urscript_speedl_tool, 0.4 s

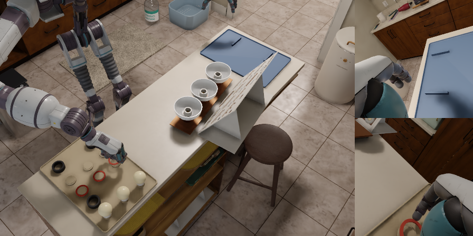R -264 1222 776, 2 100 0, 93 -2 -36, 30, tips 21 22 153, 22 90 155, 9 55 91. L 224 1072 1639, 0 100 0, -99 0 14, 119, tips 22 22 148, 30 -138 149, 6 -138 150. Camera 1267, 0 78 63, 100 0 0

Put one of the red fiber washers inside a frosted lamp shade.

speedl(in_tool([0.001, 0.000, -0.015, 0.00, 0.00, 0.00]), a=5) # right
rq_move(196) # right
set_thumb([0.000, 0.000, 0.000]) # right
set_index([0.000, 0.000, 0.000]) # right
set_middle([0.000, 0.000, 0.000]) # right
speedl(in_tool([0.000, 0.000, 0.000, 0.00, 0.00, 0.00]), a=5) # left
rq_move(0) # left
set_thumb([0.000, 0.000, 0.000]) # left
set_index([0.000, 0.000, 0.000]) # left
set_middle([0.000, 0.000, 0.000]) # left
